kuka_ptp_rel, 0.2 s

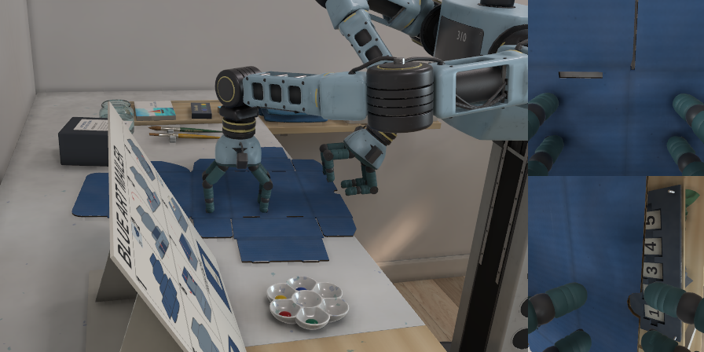R joints 113 -8 -123 126 -120 73 142, 337 24 14, 59 0 -81, -81 -1 -59, 34, tips 19 -25 110, 19 25 109, -19 25 109, -19 -25 110. L joints 85 23 -95 74 -93 82 52, 539 99 16, 0 0 -100, 100 0 0, 83, tips 19 50 131, 19 -50 131, -19 -50 131, -19 49 131. Torso joints 638. Base. Camera 623 1107 486, -12 -92 -38, -99 11 5

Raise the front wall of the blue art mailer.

R: PTP_REL {A1 -1.38, A2 0.30, A3 -0.58, A4 -0.69, A5 -1.17, A6 0.28, A7 -0.39}
R: GRIP(34.2)
L: PTP_REL {A1 -0.11, A2 -0.02, A3 -0.06, A4 0.05, A5 -0.08, A6 -0.12, A7 0.09}
L: GRIP(84.6)
